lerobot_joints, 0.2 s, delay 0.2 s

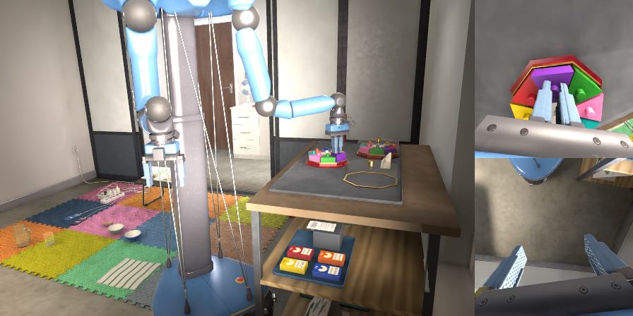R joints 11 -9 119 0 -108 26, 405 -272 949, 0 0 -100, 60 80 0, 94. L joints 64 7 91 2 -97 103, 293 577 893, 1 0 -100, -22 -98 0, 13. Torso joints 807. Base. Camera 1386 -583 1268, -84 49 -25, 51 86 -5
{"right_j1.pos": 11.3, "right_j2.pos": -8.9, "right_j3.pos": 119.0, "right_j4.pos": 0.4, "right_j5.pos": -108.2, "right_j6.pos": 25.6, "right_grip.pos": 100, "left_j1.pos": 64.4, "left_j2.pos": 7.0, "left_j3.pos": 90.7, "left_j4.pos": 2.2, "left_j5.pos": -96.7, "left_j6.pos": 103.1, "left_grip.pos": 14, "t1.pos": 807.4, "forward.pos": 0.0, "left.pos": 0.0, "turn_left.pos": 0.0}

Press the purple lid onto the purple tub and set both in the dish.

{"right_j1.pos": 11.2, "right_j2.pos": -8.9, "right_j3.pos": 119.0, "right_j4.pos": 0.4, "right_j5.pos": -108.2, "right_j6.pos": 25.6, "right_grip.pos": 100, "left_j1.pos": 64.2, "left_j2.pos": 7.1, "left_j3.pos": 88.4, "left_j4.pos": 2.1, "left_j5.pos": -94.4, "left_j6.pos": 103.1, "left_grip.pos": 30, "t1.pos": 807.4, "forward.pos": 0.1, "left.pos": -0.1, "turn_left.pos": 0.0}
